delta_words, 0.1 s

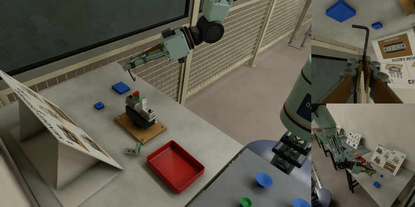R -94 472 793, -90 42 -11, 5 -16 -99, 4. Camera 635, 2 64 76, 100 -3 0

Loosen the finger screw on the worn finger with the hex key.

R down 1 near 9 tipnear 19 cw 5 tipleft 4 close 4
